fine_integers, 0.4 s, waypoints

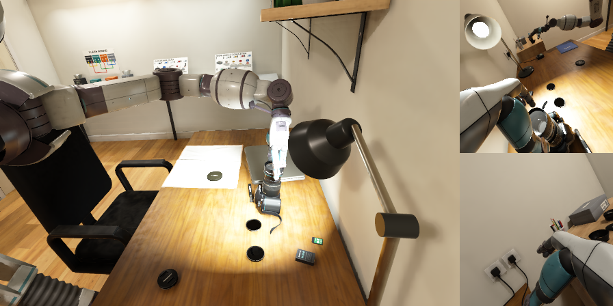R 461 -577 917, 88 32 -35, 39 -90 17, 119, tips 21 -14 152, 30 130 154, 6 130 155. L 774 222 904, -11 3 -99, 10 99 2, 55, tips 21 -7 153, 22 -109 154, 9 -55 88. Base. Camera 571 -462 1348, 7 88 -47, 99 -13 -9
46086,-57660,91705,-24222,-6559,-17325,11900,2131,-1357,15191,2994,12959,15360,575,13027,15451,77422,22199,90390,-1568,-30275,-382,5497,2117,-654,15330,2167,-10860,15424,858,-5522,8763,0,0,0

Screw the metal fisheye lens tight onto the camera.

46020,-57665,91648,-24210,-6553,-17330,11900,2124,-1353,15192,2996,12954,15362,572,13022,15453,77334,22203,90279,-4064,-29905,-349,5480,2124,-632,15328,2170,-10836,15500,858,-5422,9263,-7,-16,1
